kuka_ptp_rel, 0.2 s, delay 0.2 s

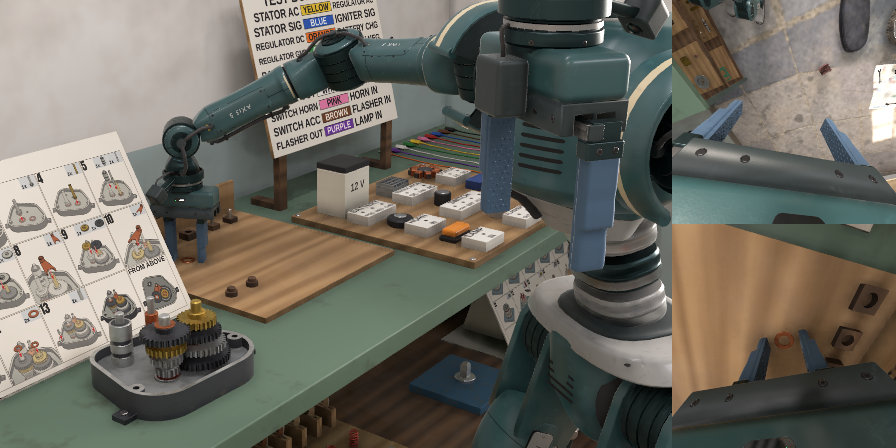R joints 75 72 -102 62 -81 64 -72, 422 -589 22, 0 0 -100, 88 -48 0, 41. L joints 0 124 14 93 125 -99 11, 362 447 417, 0 0 -100, 0 100 0, 110. Torso joints 455. Base. Camera 696 994 635, -31 -89 -33, -95 33 0

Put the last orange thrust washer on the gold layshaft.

R: GRIP(1.2)
